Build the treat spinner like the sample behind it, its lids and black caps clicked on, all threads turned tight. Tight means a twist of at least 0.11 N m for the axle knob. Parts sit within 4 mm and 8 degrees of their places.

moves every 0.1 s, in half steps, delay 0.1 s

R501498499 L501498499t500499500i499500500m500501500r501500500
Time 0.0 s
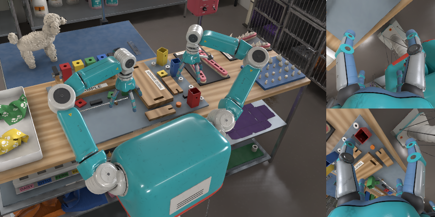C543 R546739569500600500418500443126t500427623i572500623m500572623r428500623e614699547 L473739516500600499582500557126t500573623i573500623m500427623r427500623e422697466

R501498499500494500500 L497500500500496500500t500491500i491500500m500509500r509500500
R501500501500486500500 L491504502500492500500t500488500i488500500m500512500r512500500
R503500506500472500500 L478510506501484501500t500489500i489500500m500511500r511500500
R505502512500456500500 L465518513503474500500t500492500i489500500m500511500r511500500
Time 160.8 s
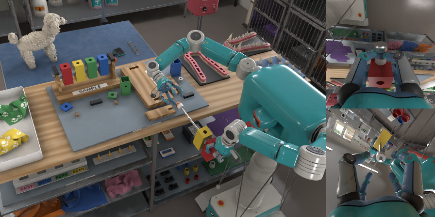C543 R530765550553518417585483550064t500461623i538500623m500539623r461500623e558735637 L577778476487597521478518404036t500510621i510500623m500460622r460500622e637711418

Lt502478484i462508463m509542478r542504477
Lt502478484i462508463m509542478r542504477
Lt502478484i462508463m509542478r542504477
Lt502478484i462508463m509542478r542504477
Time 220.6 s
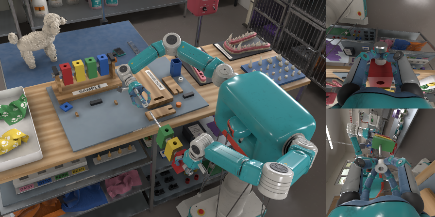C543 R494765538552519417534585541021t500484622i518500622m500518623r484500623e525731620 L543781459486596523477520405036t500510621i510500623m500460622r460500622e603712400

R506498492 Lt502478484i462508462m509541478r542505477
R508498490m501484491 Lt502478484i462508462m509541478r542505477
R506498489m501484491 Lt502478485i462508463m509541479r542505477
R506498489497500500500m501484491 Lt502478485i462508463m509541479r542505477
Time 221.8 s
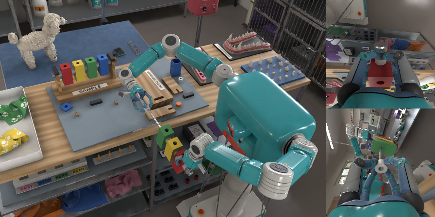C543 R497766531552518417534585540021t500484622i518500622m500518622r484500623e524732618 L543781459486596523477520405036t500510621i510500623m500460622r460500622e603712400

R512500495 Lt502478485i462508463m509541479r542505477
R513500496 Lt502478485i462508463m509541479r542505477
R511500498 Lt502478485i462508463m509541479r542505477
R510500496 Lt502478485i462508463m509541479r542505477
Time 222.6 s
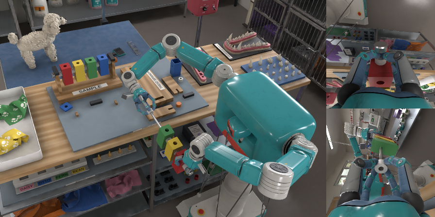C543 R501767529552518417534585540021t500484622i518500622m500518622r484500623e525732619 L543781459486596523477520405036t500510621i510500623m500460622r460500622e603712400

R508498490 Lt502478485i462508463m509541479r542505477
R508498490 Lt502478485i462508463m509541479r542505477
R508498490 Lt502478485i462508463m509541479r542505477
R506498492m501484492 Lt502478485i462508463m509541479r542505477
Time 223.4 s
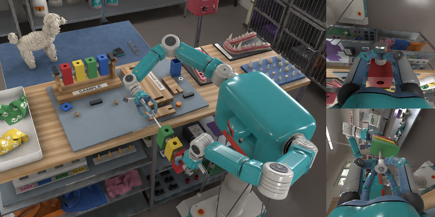C543 R503768525552518417534585540021t500484622i518500622m500518622r484500623e524732618 L543781459486596523477520405036t500510621i510500623m500460622r460500622e603712400

R504498496m501484492 Lt502478485i462508463m509541479r542505477
Rm501484492 Lt502478485i462508463m509541479r542505477
R503496500m501484492 Lt502478485i462508463m509541479r542505477
Rm501484492 Lt502478485i462508463m509541479r542505477
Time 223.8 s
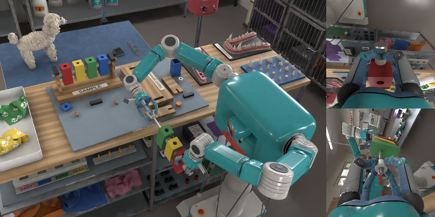C543 R504768523552518417534585540021t500484622i518500622m500518622r484500623e523733617 L543781459486596523477520405036t500510621i510500623m500460622r460500622e603712400

Ri483500491m501484492 Lt502478485i462508463m509541479r542505477
Rm501484492 Lt502478485i462508463m509541479r542505477
Rm501484493 Lt502478485i462508463m509541479r542505477
Lt502478485i462508463m509541479r542505477
Lt502478485i462508463m509541479r542505477
Lt502478485i462508463m509541479r542505477
Rm501484492 Lt502478485i462508463m509541479r542505477
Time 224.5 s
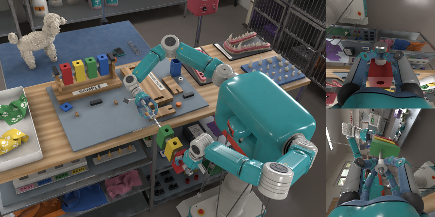C543 R504768523552518417534585540021t500484623i518500622m500518623r484500623e523733617 L543781459486596523477520405036t500510621i510500623m500460622r460500622e603712400

Lt502478485i462508463m509541479r542505477
Lt502478485i462508463m509541479r542505477
Lt502478485i462508463m509541479r542505477
Lt502478485i462508463m509541479r542505477
Lt502478485i462508463m509541479r542505477
Lt502478485i462508463m509541479r542505477
Lt502478485i462508463m509541479r542505477
Lt502478485i462508463m509541479r542505477
Rt500507497i488500494m501488495r512500494 Lt502478485i462508463m509541479r542505477
Rt500502500i496500499m500496499r504500499 Lt502478485i462508463m509541479r542505477
Rt500499500i501500500m500501500r499500500 Lt502478485i462508463m509541479r542505477
Rt500498500i502500500m500502500r498500500 Lt502478485i462508463m509541479r542505477
Rt500497499i503500499m500503499r497500499 Lt502478485i462508463m509541479r542505477
Rt500496500i504500500m500504500r495500500 Lt502478485i462508463m509541479r542505477
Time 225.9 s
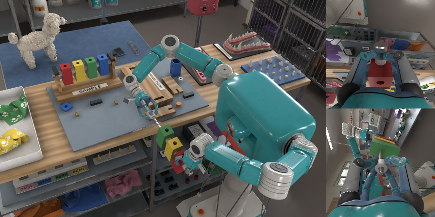C543 R504768523552518417534585540026t500481623i521500622m500521623r481500623e523733617 L543781459486596523477520405036t500510621i510500623m500460622r460500622e603712400

Rt500487500i513500500m500513500r486500500 Lt502478485i462508463m509541479r542505477
Rt500482500i518500501m500517500r481500500 Lt502478485i462508463m509541479r542505477
Rt500485500i514500501m500514500 Lt502478485i462508463m509541479r542505477
Ri508500500 Lt502478485i462508463m509541479r542505477
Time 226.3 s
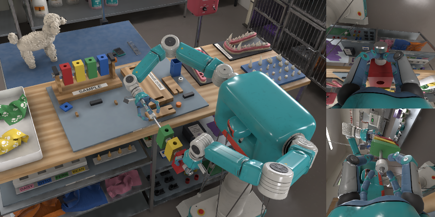C543 R504768523552518417534585540057t500465623i535500623m500535623r465500623e523733617 L543781459486596523477520405036t500510621i510500623m500460622r460500622e603712400

Rm500504500 Lt502478485i462508463m509541479r542505477
Lt502478485i462508463m509541479r542505477
R501496504i501500500 Lt502478485i462508463m509541479r542505477
R498496507 Lt502478485i462508463m509541479r542505477
R495494513 Lt502478485i462508463m509541479r542505477
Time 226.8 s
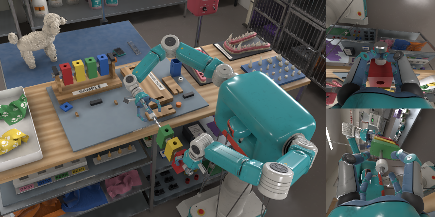C543 R503768524552518417534585540064t500462623i538500623m500538623r461500623e524733617 L543781459486596523477520405036t500510621i510500623m500460622r460500622e603712400

R489492524e503494503 Lt502478485i462508463m509541479r542505477
R483490535e504492504 Lt502478485i462508463m509541479r542505477
R480490537 Lt502478485i462508463m509541479r542505477
R481490533 Lt502478485i462508463m509541479r542505477
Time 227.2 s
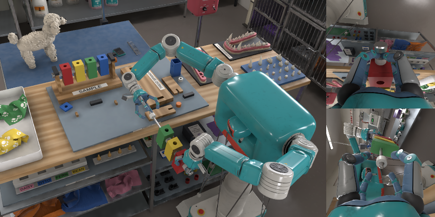C543 R500767529552518417534585540064t500462623i538500623m500539623r461500623e525731619 L543781459486596523477520405036t500510621i510500623m500460622r460500622e603712400

R489492524 Lt502478485i462508463m509541479r542505477
R494494514 Lt502478485i462508463m509541479r542505477
Lt502478485i462508463m509541479r542505477
Lt502478485i462508463m509541479r542505477
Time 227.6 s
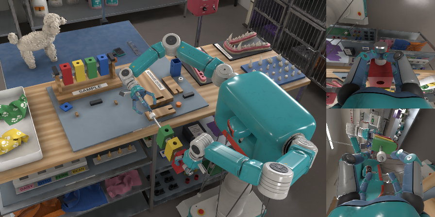C543 R497766534552518417534585540064t500462623i538500623m500539623r461500623e525732619 L543781459486596523477520405036t500510621i510500623m500460622r460500622e603712400

Lt502478485i462508463m509541479r542505477
Lt502478485i462508463m509541479r542505477
Lt502478485i462508463m509541479r542505477
Lt502478485i462508463m509541479r542505477
Lt502478485i462508463m509541479r542505477
Lt502478485i462508463m509541479r542505477
Lt502478485i462508463m509541479r542505477
Lt502478485i462508463m509541479r542505477 B502500500
Lt502478485i462508463m509541479r542505477 B512500500
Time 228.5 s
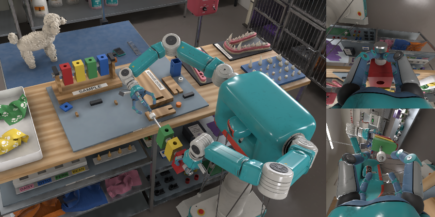C543 R497766533552518417534585540064t500462623i538500623m500539623r461500623e524732619 L543780459486596523477519405036t500510621i510500623m500460622r460500622e603712400

R501498501 Lt502478485i462508463m509541479r542505477 B526500500
Lt502478485i462508463m509541479r542505477 B539500500
Lt502478485i462508463m509541479r542505477 B548500501
Lt502478485i462508463m509541479r542505477 B550500501
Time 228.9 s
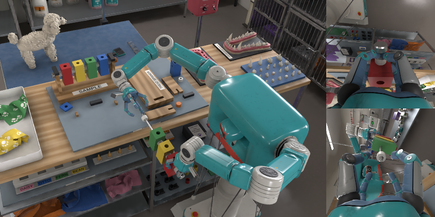C543 R483766526552518417534585540064t500462623i538500623m500539623r461500623e510732612 L528781452486596523477519405036t500510621i510500623m500460622r460500622e589712393

Lt502478485i462508463m509541479r542505477 B546500501
Lt502478485i462508463m509541479r542505477 B536500501
Lt502478485i462508463m509541479r542505477 B521500501
Lt502478485i462508463m509541479r542505477
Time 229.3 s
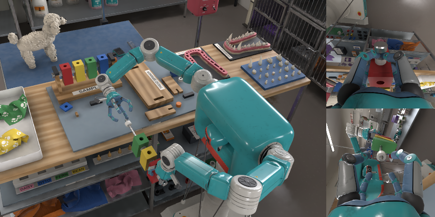C543 R468767519553518417534585540064t500462623i538500623m500539623r461500623e497732605 L514781444486596523477520405036t500510621i510500623m500460622r460500622e575712386

Lt502478485i462508463m509541479r542505477 B502500500
Lt502478485i462508463m509541479r542505477 B502500500
Lt502478485i462508463m509541479r542505477 B502500500
Lt502478485i462508463m509541479r542505477 B502500500
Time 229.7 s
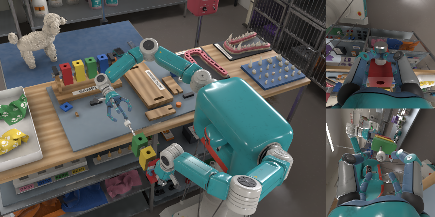C543 R468766519552518417534585540064t500462623i538500623m500539623r461500623e496732605 L514780444486596523477520405036t500510621i510500623m500460622r460500622e575712385

Lt502478485i462508463m509541479r542505477 B502500500
Lt502478485i462508463m509541479r542505477 B503500500
Lt502478485i462508463m509541479r542505477 B504500500
Lt502478485i462508463m509541479r542505477 B505500500
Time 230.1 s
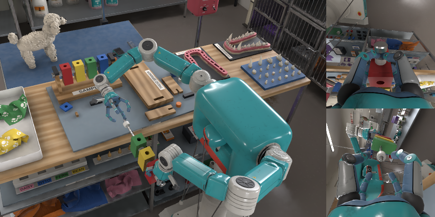C543 R467766518552518417534585540064t500462623i538500623m500539623r461500623e495732604 L513781444486596523477520405036t500510621i510500623m500460622r460500622e573712385

Lt502478485i462508463m509541479r542505477 B505500500
Lt502478485i462508463m509541479r542505477 B506500500
Lt502478485i462508463m509541479r542505477 B506500500
Lt502478485i462508463m509541479r542505477 B507500500
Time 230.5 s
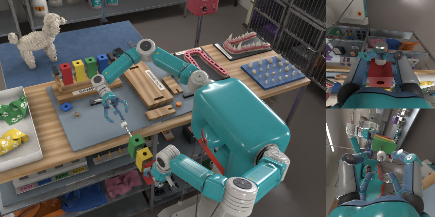C543 R465766517552518417534585540064t500462623i538500623m500539623r461500623e492732603 L511781443486596523477520405036t500510621i510500623m500460622r460500622e571712384

Lt502478485i462508463m509541479r542505477 B508500500
Lt502478485i462508463m509541479r542505477 B508500501
Lt502478485i462508463m509541479r542505477 B508500501
Lt502478485i462508463m509541479r542505477 B509500501
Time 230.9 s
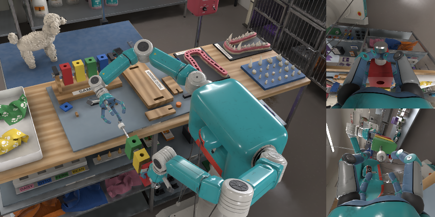C543 R462766515552518417534585540064t500462623i538500623m500539623r461500623e489732601 L508781441486596523477520405036t500510621i510500623m500460622r460500622e568712382

Lt502478485i462508463m509541479r542505477 B509500501
Lt502478485i462508463m509541479r542505477 B509500501
Lt502478485i462508463m509541479r542505477 B510500501
Lt502478485i462508463m509541479r542505477 B510500501
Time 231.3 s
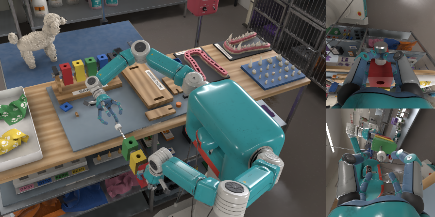C543 R458766514552518417534585540064t500462623i538500623m500539623r461500623e485732599 L504781439486596523477519405036t500510621i510500623m500460622r460500622e564712380

Lt502478485i462508463m509541479r542505477 B510500501
Lt502478485i462508463m509541479r542505477 B511500500
Lt502478485i462508463m509541479r542505477 B511500500
Lt502478485i462508463m509541479r542505477 B510500500
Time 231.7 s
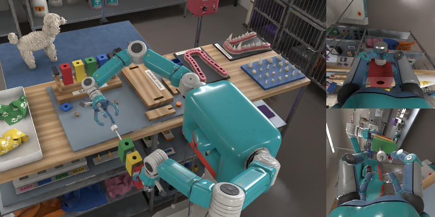C543 R454766511553518417534585540064t500462623i538500623m500539623r461500623e481732597 L500781437486596523477520405036t500510621i510500623m500460622r460500622e560712378

Lt502478485i462508463m509541479r542505477 B511500500
Lt502478485i462508463m509541479r542505477 B511500500
Lt502478485i462508463m509541479r542505477 B511500500
Lt502478485i462508463m509541479r542505477 B511500500
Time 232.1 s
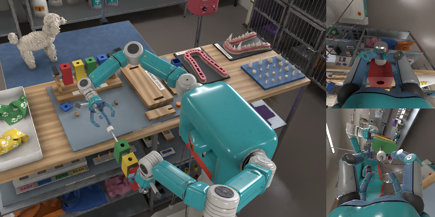C543 R450766509553518417534585540064t500462623i538500623m500539623r461500623e478732595 L496781435486596523477520405036t500510621i510500623m500460622r460500622e557712376

Lt502478485i462508463m509541479r542505477 B511500500
Lt502478485i462508463m509541479r542505477 B511500500
Lt502478485i462508463m509541479r542505477 B510500500
Lt502478485i462508463m509541479r542505477 B510500500
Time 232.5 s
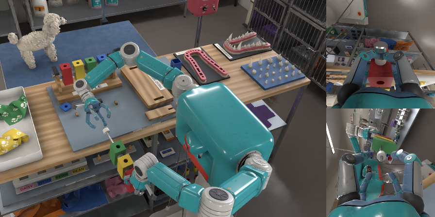C543 R445766507553518417534585540064t500462623i538500623m500539623r461500623e473732593 L491781432486596523477520405036t500510621i510500623m500460622r460500622e552712374

Lt502478485i462508463m509541479r542505477 B510500500
Lt502478485i462508463m509541479r542505477 B510500500
Lt502478485i462508463m509541479r542505477 B510500500
Lt502478485i462508463m509541479r542505477 B510500500
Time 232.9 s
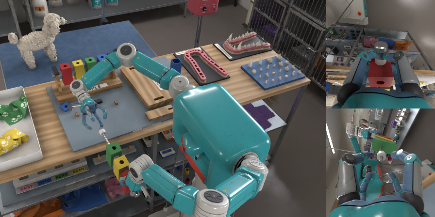C543 R442766505553518417534585540064t500462623i538500623m500539623r461500623e470732591 L488781431486596523477520405036t500510621i510500623m500460622r460500622e549712372

Lt502478485i462508463m509541479r542505477 B509500501
Lt502478485i462508463m509541479r542505477 B509500501
Lt502478485i462508463m509541479r542505477 B509500500
Lt502478485i462508463m509541479r542505477 B508500500
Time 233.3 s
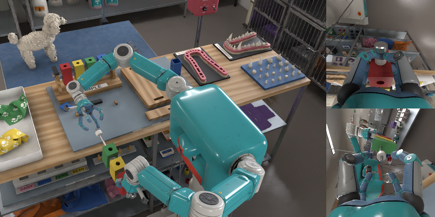C543 R438766503553518417534585540064t500462623i538500623m500539623r461500623e465732589 L484781429486596523477520405036t500510621i510500623m500460622r460500622e544712370

Lt502478485i462508463m509541479r542505477 B507500500
Lt502478485i462508463m509541479r542505477 B507500500
Lt502478485i462508463m509541479r542505477 B507500500
Lt502478485i462508463m509541479r542505477 B506500500
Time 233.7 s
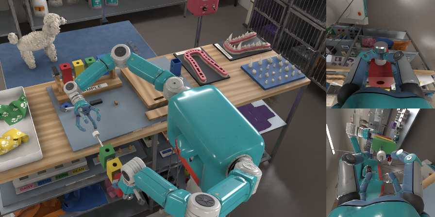C543 R435766502553518417534585540064t500462623i538500623m500539623r461500623e462732587 L481781427486596523477520405036t500510621i510500623m500460622r460500622e542712368

Lt502478485i462508463m509541479r542505477 B505500500
Lt502478485i462508463m509541479r542505477 B505500500
Lt502478485i462508463m509541479r542505477 B504500500
Lt502478485i462508463m509541479r542505477 B503500500
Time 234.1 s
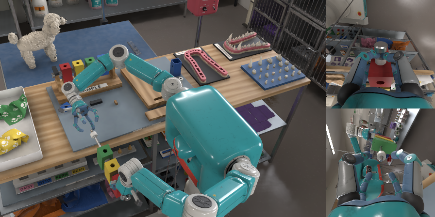C543 R433766501553518417534585540064t500462623i538500623m500539623r461500623e461732586 L479781426486596523477520405036t500510621i510500623m500460622r460500622e540712367

Lt502478485i462508463m509541479r542505477 B503500500
Lt502478485i462508463m509541479r542505477 B503500500
Lt502478485i462508463m509541479r542505477
Lt502478485i462508463m509541479r542505477 B501500500
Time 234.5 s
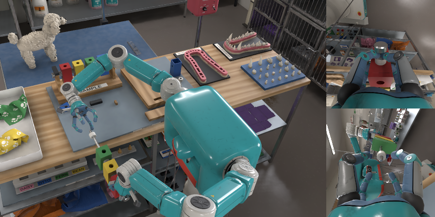C543 R432766500553518417534585540064t500462623i538500623m500539623r461500623e460732586 L478781426486596523477520405036t500510621i510500623m500460622r460500622e539712367

Lt502478485i462508463m509541479r542505477
Lt502478485i462508463m509541479r542505477 B501500500
Lt502478485i462508463m509541479r542505477 B503500500
Lt502478485i462508463m509541479r542505477
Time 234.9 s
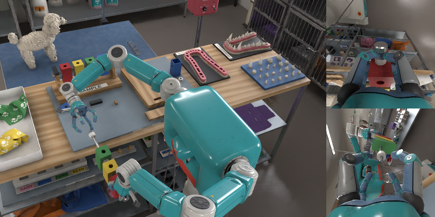C543 R432766500553518417534585540064t500462623i538500623m500539623r461500623e459732586 L478781426486596523477519405036t500510621i510500623m500460622r460500622e538712367

Lt502478485i462508463m509541479r542505477
Lt502478485i462508463m509541479r542505477
Lt502478485i462508463m509541479r542505477
Lt502478485i462508463m509541479r542505477
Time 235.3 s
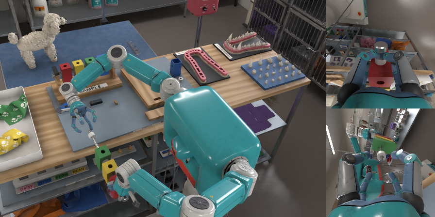C543 R432766500553518417534585540064t500462623i538500623m500539623r461500623e459732586 L478781425486596523477519405036t500510621i510500623m500460622r460500622e538712367

Lt502478485i462508463m509541479r542505477
Lt502478485i462508463m509541479r542505477
Lt502478485i462508463m509541479r542505477
Lt502478485i462508463m509541479r542505477
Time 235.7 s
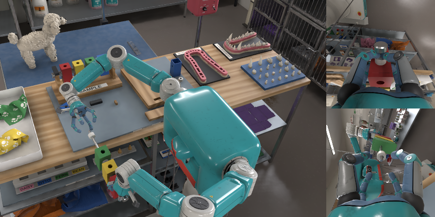C543 R432766500553518417534585540064t500462623i538500623m500539623r461500623e459732585 L478781425486596523477520405036t500510621i510500623m500460622r460500622e538712367

Lt502478485i462508463m509541479r542505477
L503496500500500500500t502478485i462508463m509541479r542505477
Lt502478485i462508463m509541479r542505477
L501496501t502478485i462508463m509541479r542505477
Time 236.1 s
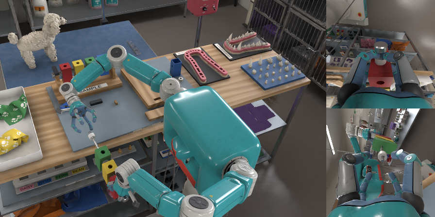C543 R432766500553518417534585540064t500462623i538500623m500539623r461500623e459732585 L478781425487597522478518404036t500510621i510500623m500460622r460500622e538712367

Lt502478485i462508463m509541479r542505477
R501498501 Lt502478485i462508463m509541479r542505477
R495500513504500507500 L503490500504500504500t502478485i462508463m509541479r542505477
R487504528508498517500 L503488500507500505500t502478485i462508463m509541479r542505477
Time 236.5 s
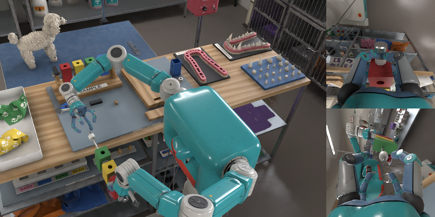C543 R431767501552520417532585541064t500462623i538500623m500539623r461500623e459731586 L478781425486597522478518404036t500510621i510500623m500460622r460500622e538712367

R474510548515494532500 L503490500507500505500t502478485i462508463m509541479r542505477
R460518569525490545500 Lt502478485i462508463m509541479r542505477
R448524588530486557500 Lt502478485i462508463m509541479r542505477
R441528602535480563500e506478500 Lt502478485i462508463m509541479r542505477
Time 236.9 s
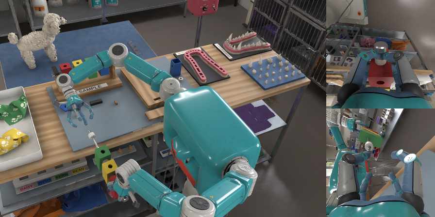C543 R422772515547549426501583556064t500462623i538500623m500539623r461500623e460729587 L478780425485596523477520405036t500510621i510500623m500460622r460500622e538712366

R437528606539474564500e503476494 Lt502478485i462508463m509541479r542505477
R437530606542470561500 Lt502478485i462508463m509541479r542505477
R438534605545466559500 Lt502478485i462508463m509541479r542505477
R438534605547464555500 Lt502478485i462508463m509541479r542505477
